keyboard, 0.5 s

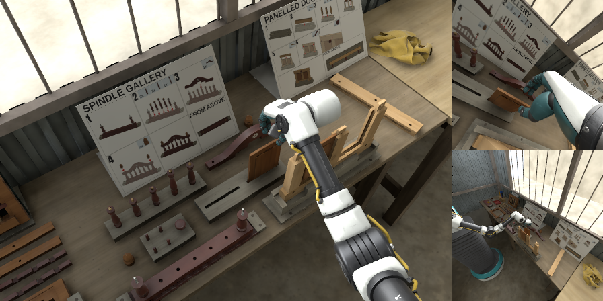R 120 843 642, -2 100 1, -56 -1 83, 34, tips 15 22 124, 23 72 125, 6 71 125, -10 40 66, -21 39 60. Base. Camera 1051, 0 82 58, 100 0 0

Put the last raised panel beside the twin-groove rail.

> a11 f7 s2 l1
